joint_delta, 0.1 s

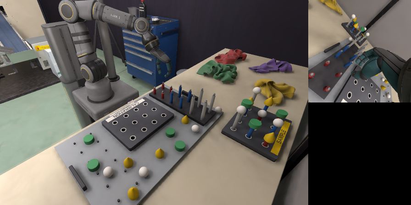R joints -11 -21 26 125 -15 43 42, 353 199 171, 0 0 -100, 100 8 0, 27, tips 13 20 105, 20 59 105, 5 59 105. Torso joints 515. Base. Camera 799 -297 514, -57 55 -61, 70 71 -1

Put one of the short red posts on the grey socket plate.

R503505507511493485512499i500500500m500500500 T475
